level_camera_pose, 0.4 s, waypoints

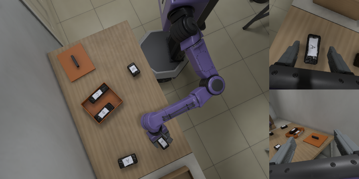R -246 826 763, -34 9 -94, -94 -2 34, 94. L 147 1031 -80, 34 82 -46, -80 0 -59, 69. Base. Camera 1118, 0 98 18, 100 0 0
R438707441466509406406498534094 L537758230534582454420500441069 B500500500

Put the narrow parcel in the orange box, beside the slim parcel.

L538762228534582454420500441057
